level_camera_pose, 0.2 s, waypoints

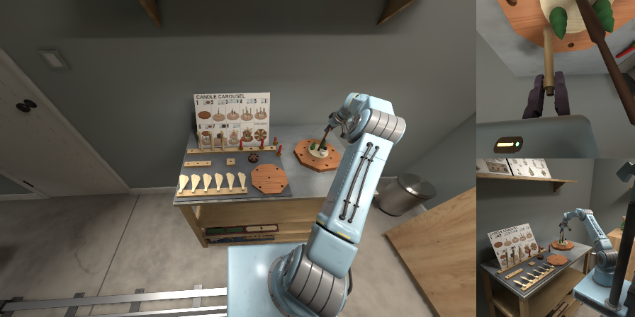R 480 519 694, -10 94 33, -95 0 -31, 16. Base. Camera 661, 0 73 68, 100 0 0
R620630423490594533405500469016 B500500500

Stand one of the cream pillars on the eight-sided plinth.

R620629423490594533405500469026
